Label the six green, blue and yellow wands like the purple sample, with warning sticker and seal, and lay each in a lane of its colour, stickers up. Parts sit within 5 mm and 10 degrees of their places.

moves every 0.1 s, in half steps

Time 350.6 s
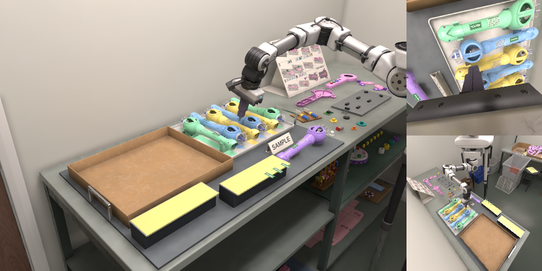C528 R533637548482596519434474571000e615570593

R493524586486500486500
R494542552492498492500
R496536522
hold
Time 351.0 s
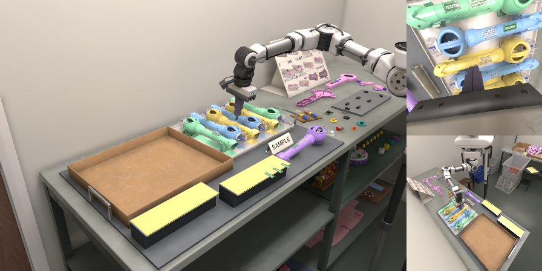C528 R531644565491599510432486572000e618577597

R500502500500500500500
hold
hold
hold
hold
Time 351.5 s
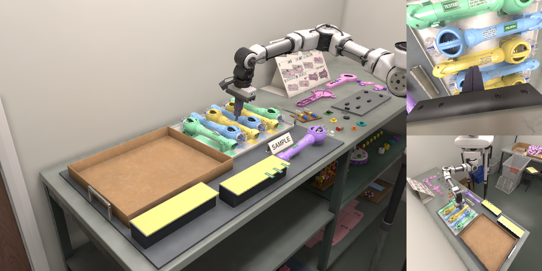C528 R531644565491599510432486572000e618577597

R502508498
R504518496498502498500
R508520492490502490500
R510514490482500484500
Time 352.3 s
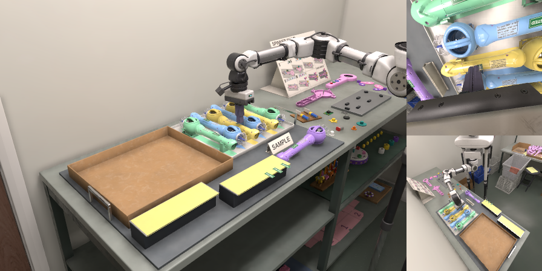C528 R535650561507599492432511573000e615584597

R506518496496500496500
R502516500
R500510500
hold
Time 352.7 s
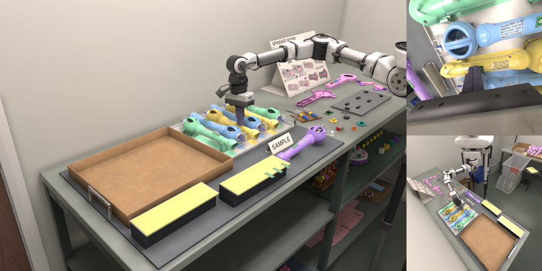C528 R535652561508599491433512573000e615586597

hold
hold
R500500500
hold
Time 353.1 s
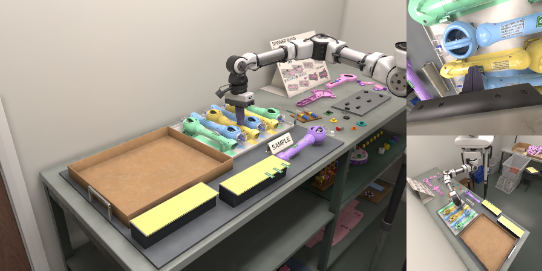C528 R535652561508599491433512573000e615586597

hold
hold
R500502500500500500510
R500504500500500500507
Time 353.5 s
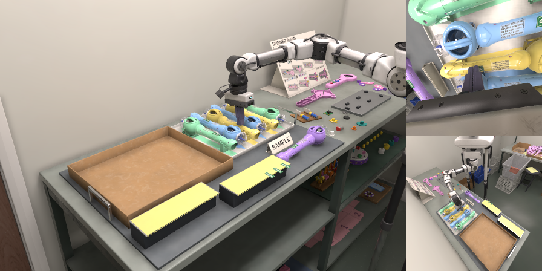C528 R535652561508599491433512573000e615586597

R500506500
hold
hold
R502506498500500500505
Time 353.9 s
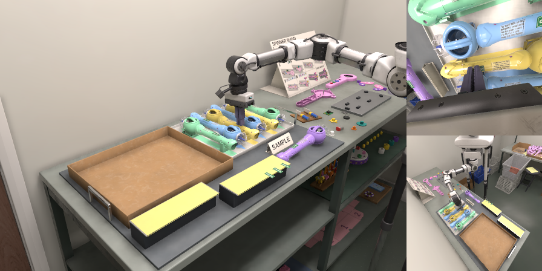C528 R535652561508599491433512573004e614586597

R504504496500500500509
R506504494
R506504494500500498516
R506504496
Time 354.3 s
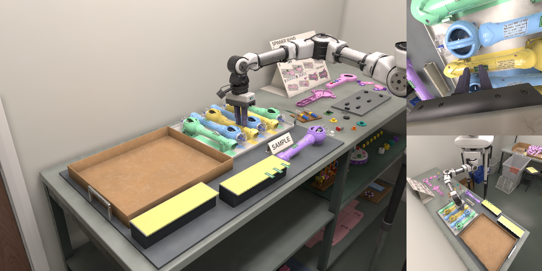C528 R536652560508599492433512573020e615586597

R506504494
R506498494
R506494496500500500500
R506492496502500502500
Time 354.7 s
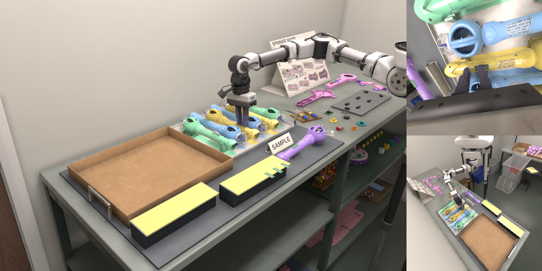C528 R537651559508599492433511573020e615585597

R506494494504500504500
R508498490504500504500
R508504492504500504500
R504506496
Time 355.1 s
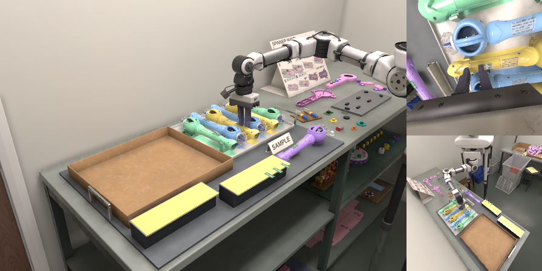C528 R538651557505600495432507573020e617583598

R502506500
R500508500
R500508500
hold
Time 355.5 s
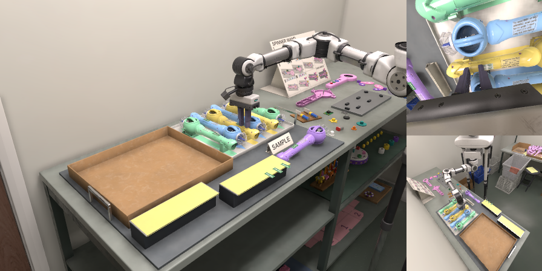C528 R538652558505600495432507573020e617584598

hold
R500478500
R502454494500500502514
R506448464508500508500
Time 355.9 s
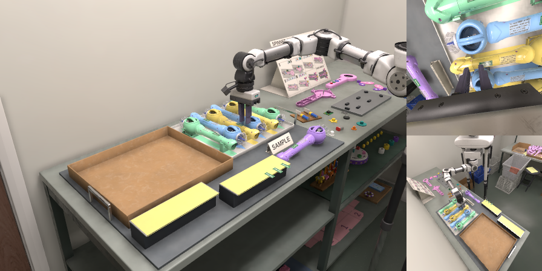C528 R539646556504600496432505573020e617582598

R513462430516500514500
R517480404522500520500
R519492394524500522500
R519498390524500522500
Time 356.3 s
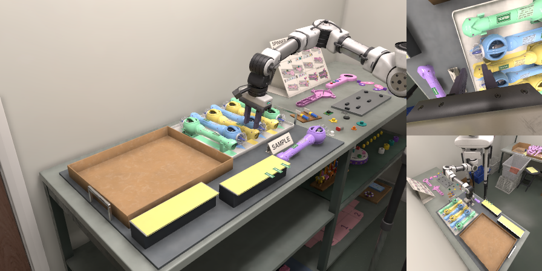C528 R542642536489599512433484572034e613572593

R521498390522500522500
R521498390522500524500
R521496390524500524500e427494417
R521496388524500524500e421512407
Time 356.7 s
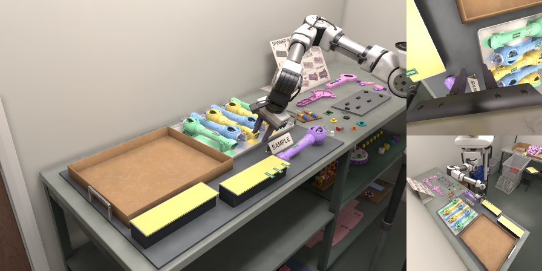C528 R547642512473592529438460567034e600566577

R519498388524500522500e423508389
R519496390524500522500
R521494388524500524500
R523494388524500524500e455486342
